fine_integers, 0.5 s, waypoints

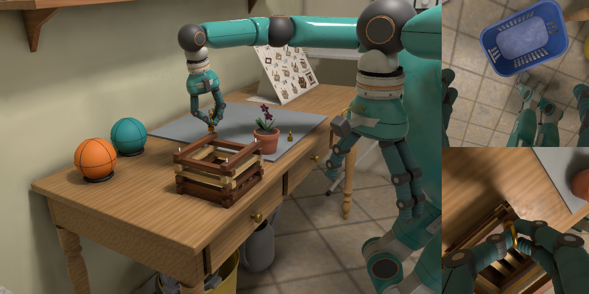R 599 -86 159, -14 -11 -98, -89 -41 18, 0, tips 0 -6 144, 12 6 146, -12 6 146. L 310 424 219, 0 0 -100, 56 -83 0, 126, tips 0 75 145, 12 -74 147, -12 -74 147. Base. Camera 477 954 514, 9 -92 -39, -100 -7 -5
59933,-8642,15922,25031,-15918,-882,0,0,-618,14387,1151,603,14608,-1152,584,14606,30992,42361,21883,29992,9186,7,12610,0,7514,14545,1151,-7404,14655,-1151,-7404,14655,0,0,0

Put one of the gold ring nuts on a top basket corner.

59980,-8639,15233,25026,-15937,-853,0,0,1093,13481,1151,-1194,13710,-1152,-1218,13701,30996,42361,21883,29990,9187,6,12610,0,7514,14544,1152,-7404,14655,-1151,-7404,14655,3,-3,0
